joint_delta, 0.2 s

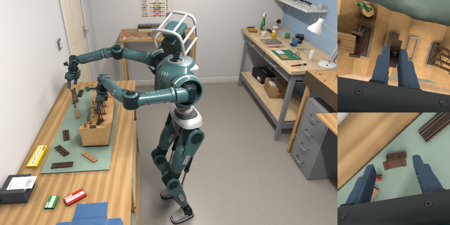R joints 102 38 -122 40 -78 69 46, 642 -483 157, 21 -23 -95, -70 -71 2, 56. L joints 90 1 -90 77 -106 82 61, 514 -91 156, 30 -8 -95, -27 -96 0, 13. Torso joints 454. Base. Camera 598 1407 1047, -29 -79 -54, -94 35 0

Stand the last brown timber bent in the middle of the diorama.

R498503499506498495504500 L498501499503498499502495 B500500500
